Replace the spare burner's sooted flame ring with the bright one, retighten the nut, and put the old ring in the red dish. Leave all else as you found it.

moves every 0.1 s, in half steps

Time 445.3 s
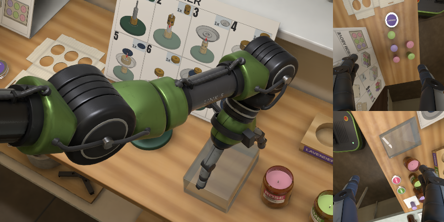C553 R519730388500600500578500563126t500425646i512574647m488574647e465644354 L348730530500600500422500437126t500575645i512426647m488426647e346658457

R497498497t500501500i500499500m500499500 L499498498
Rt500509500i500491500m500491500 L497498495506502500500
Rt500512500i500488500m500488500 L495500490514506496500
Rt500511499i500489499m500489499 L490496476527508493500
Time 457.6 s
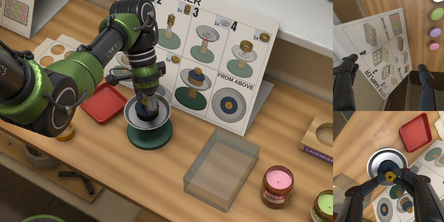C553 R476757447495599510461489591013t500485643i512516646m488516645e439672383 L364719549509589544420533449126t500575645i512426647m488426647e358677449

R499500502501360498500
R499502502501360498500
R499502502501360498500t500527485i500477489m500478490
R498502501501360498500
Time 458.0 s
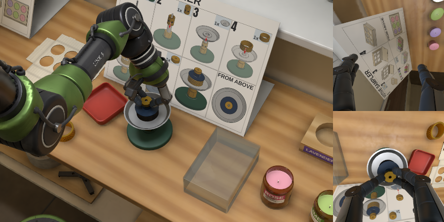C553 R476757448490599504407489536013t500485643i512516646m488515645e435675375 L364719549509589544420533449126t500575645i512426647m488426647e358677449

R497500503501360498500i500477490
R496502501500360500500
R496502501501362498500
R494502500502370499500
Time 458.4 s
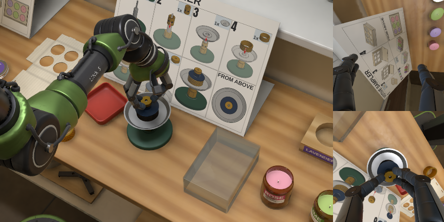C553 R476757448490599494410488458013t500485643i512516646m488515645e432677368 L364719549509589544420533449126t500575645i512426647m488426647e358677449

R496500499502404499500
hold
hold
hold
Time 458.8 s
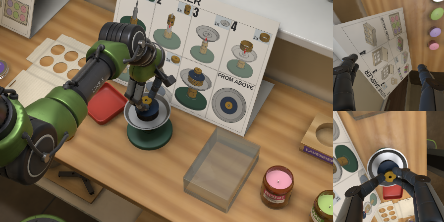C553 R476757449493599492434489426013t500485643i512517646m488516645e432677365 L363719549509589544420533449126t500575645i512426647m488426647e358677449

R499502498502498501500
Rt500526486m500478491
hold
hold
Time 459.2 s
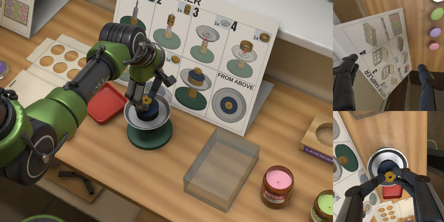C553 R476757449493599492435490425013t500485643i512517646m488516645e432677365 L363719549509589544420533449126t500575645i512426647m488426647e358677449

R497502495500502500500t500515493i500487495m500488495
R498502493500510500500t500501500i500499500m500499500
R498502493500544500500t500499500i500501500m500501500
R498502491500584500500t500498500i500503500m500502500
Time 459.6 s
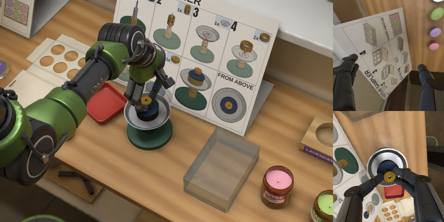C553 R476757448492599493426489434018t500482643i512518646m488517646e432677365 L363719549509589544420533449126t500575645i512426647m488426647e358677449

R498502491498618499500t500498500i500504500m500503500
R500500492498640499500t500496500i500506500m500506500
R500500492498650499500t500494501i500506500m500506501
R502498494499654498500t500493502m500505501
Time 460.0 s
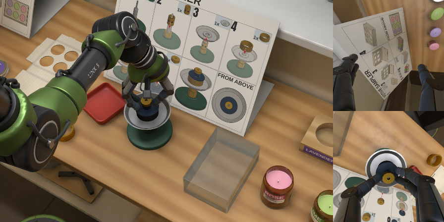C553 R475758447488599501401488505030t500476644i512524646m488523646e433676370 L363719549509589544420533449126t500575645i512426647m488426647e358677449

R500498494499654498500m500503501
R499496496499656498500t500498501
R499498496498656499500
R499496496498656499500t500501500m500501500
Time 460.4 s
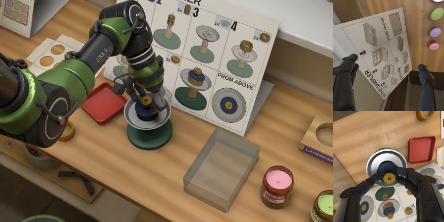C553 R476757447494599509442489581035t500473646i512525646m488525647e436673379 L363719549509589544420533449126t500575645i512426647m488426647e358677449

R497496497498654501500
R495496496499654502500
R495498496499654502500
R496498499499654502500
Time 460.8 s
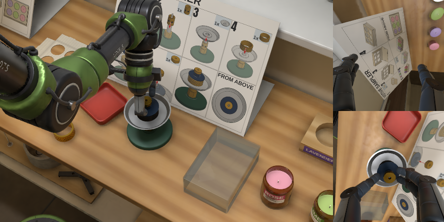C553 R475757447504599511526489596035t500473646i512525646m488525647e441671385 L363719549509589544420533449126t500575645i512426647m488426647e358677449

R496498499499654502500
R498496501499654502500
R498498501501654502500
R498498499501656502500
